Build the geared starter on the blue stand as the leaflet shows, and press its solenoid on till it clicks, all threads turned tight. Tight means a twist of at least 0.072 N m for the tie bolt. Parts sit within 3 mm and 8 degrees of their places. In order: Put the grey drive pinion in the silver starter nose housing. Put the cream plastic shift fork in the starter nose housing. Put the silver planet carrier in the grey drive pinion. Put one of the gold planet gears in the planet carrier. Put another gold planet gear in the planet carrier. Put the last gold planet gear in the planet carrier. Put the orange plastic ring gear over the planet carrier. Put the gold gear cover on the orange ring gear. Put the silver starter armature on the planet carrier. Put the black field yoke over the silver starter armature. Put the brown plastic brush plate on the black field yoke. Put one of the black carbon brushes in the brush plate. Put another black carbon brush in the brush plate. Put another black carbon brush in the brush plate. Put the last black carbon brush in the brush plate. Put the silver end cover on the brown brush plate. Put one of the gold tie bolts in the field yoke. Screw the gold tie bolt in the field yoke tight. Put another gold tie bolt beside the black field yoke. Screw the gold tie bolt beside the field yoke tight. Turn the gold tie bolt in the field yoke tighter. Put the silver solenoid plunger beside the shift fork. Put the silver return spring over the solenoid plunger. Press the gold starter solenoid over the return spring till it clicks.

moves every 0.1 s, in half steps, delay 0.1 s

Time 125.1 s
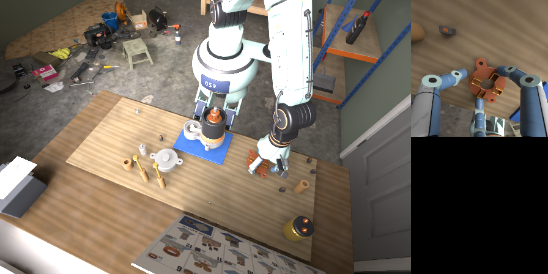C555 R559650332499600500411500547070t500465647i539522647m456525647e539526390

Rt500505500
Rt500505500
Rt500505500
Rt500505500
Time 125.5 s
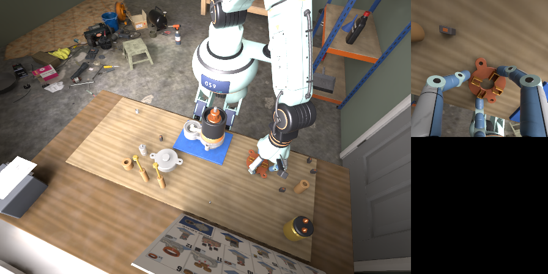C555 R559650332499600500411500547066t500472646i539522647m456525647e539526390

Rt500505500
Rt500505500
Rt500505500
Rt500505500
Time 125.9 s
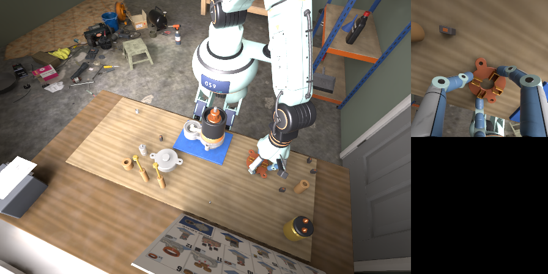C555 R559650332499600500411500547061t500479647i539522647m456525647e539526390

Rt500502499i495497499m505498500
Rt500504497i490494498m509495499
Rt500505497i490494498m510494499
Rt500506498i489495498m510495499
Rt500506498
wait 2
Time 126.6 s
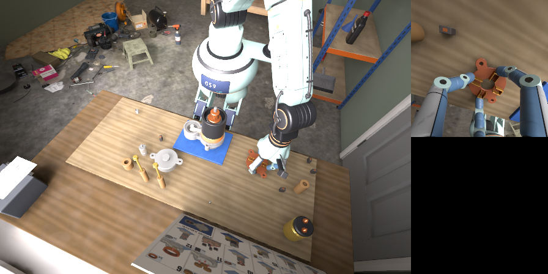C555 R558650332499600500411499547057t500481646i537521647m458524646e539526390

R500500500i490495498
R500498500
hold
R500498500
hold
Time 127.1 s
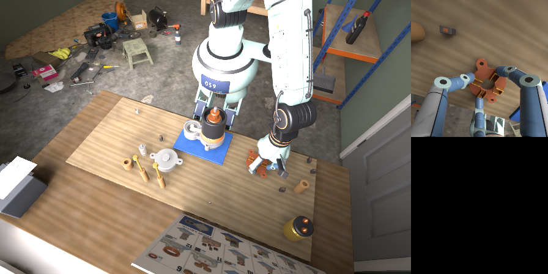C555 R559650332499600500411499547057t500481646i538521647m458524647e539526390

R500498500
R500498500
R500496500
R500496500i489496498m510497499
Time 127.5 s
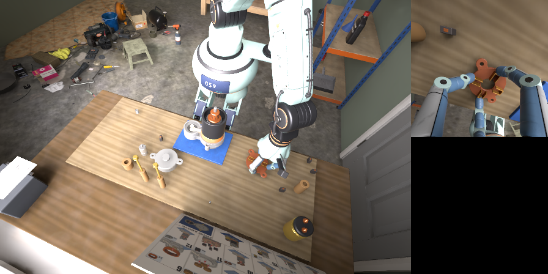C555 R559649332499600500412500547057t500482646i537521647m458524647e539526390

R500494500
R500492500
R500492500
hold
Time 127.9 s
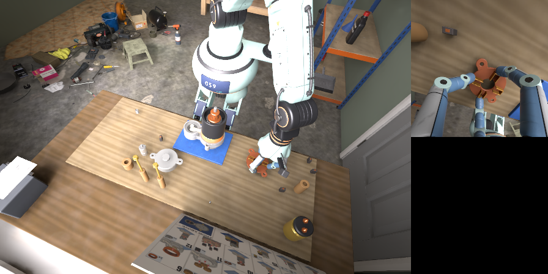C555 R558648332499600499412500547057t500482646i538521647m458524647e539525391

R500498500
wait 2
R500480500
R500458500
R499434503
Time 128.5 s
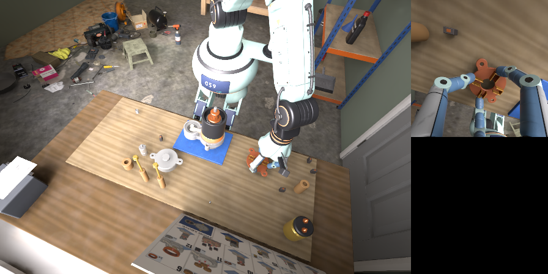C555 R559646332499600500412500547057t500482646i537521647m458524647e539524392

R495416504502502499500
R485404506502506499500
R473402509500512500500t500503499i488497498
R457406517500520500500
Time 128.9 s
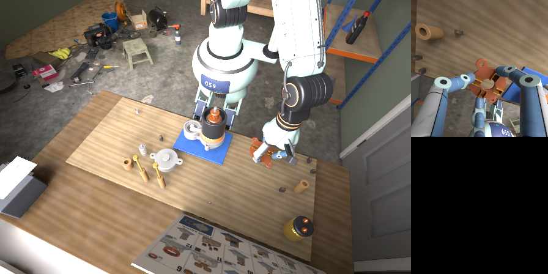C555 R557629332500600500412500548057t500482646i537521647m458524647e536515400

R445412525502526499500
R434424529503530501500
R424434531501534502500
R417442534501538502500
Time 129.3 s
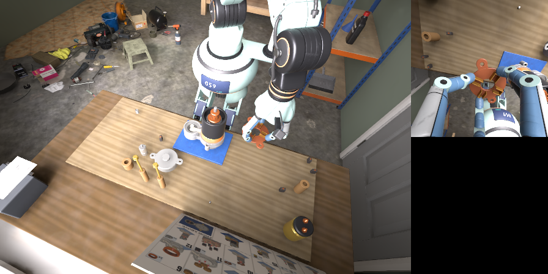C555 R546610337500600500423500563057t500482646i537521647m458524647e530506412

R415448535501538502500
R413454536503540501500
R413462536503540501500m511497499
R432490528501532502500
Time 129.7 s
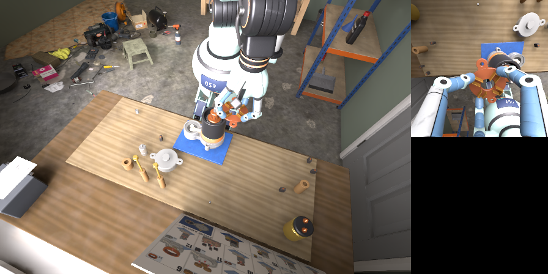C555 R527598345500600500444500583057t500482646i537522647m458524647e523499424

R452518520501522502500
R476532510
R493530503
R500518500
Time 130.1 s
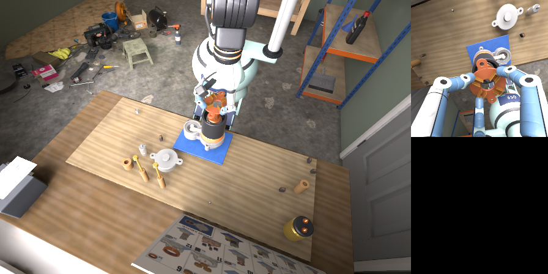C555 R516599350499600500459500591057t500482646i537522647m458524647e521498427

hold
hold
R500500500500502500500
hold
